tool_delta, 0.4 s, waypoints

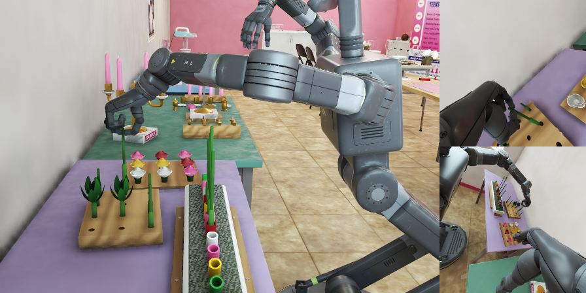R 146 105 1585, 0 100 0, -53 0 -85, 96, tips 15 -12 123, 21 106 124, 4 106 125, -13 107 122, -28 104 102. L -241 309 1076, -10 99 1, 99 10 -10, 0, tips 17 -35 106, 19 -53 108, 6 -44 69, -10 -40 61, -21 -39 55. Base. Camera 501, 1 29 96, 100 -3 0

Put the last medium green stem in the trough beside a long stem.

R501500500500500500500 L438525429500500502500t501496499i500504498m500500496r500500498l500499497 B500501500
